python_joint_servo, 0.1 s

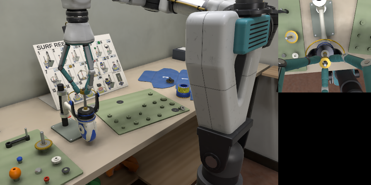R joints 105 5 -87 93 -80 93 35, 401 155 195, 0 1 -100, -59 -81 0, 20, tips 0 -16 199, 15 8 199, -14 9 199. Torso joints 299. Camera -204 550 486, 63 -67 -39, -73 -69 1
arm.servo_j([1.832, 0.079, -1.514, 1.615, -1.389, 1.629, 0.607])
arm.gripper.move(0.020)
arm.move_thumb(0.000, -0.016, 0.199)
arm.move_index(0.015, 0.008, 0.199)
arm.move_middle(-0.014, 0.009, 0.199)
torso.move(0.299)

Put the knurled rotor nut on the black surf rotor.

arm.servo_j([1.801, 0.080, -1.540, 1.631, -1.421, 1.600, 0.616])
arm.gripper.move(0.006)
arm.move_thumb(0.000, -0.009, 0.197)
arm.move_index(0.007, 0.003, 0.196)
arm.move_middle(-0.005, 0.003, 0.196)
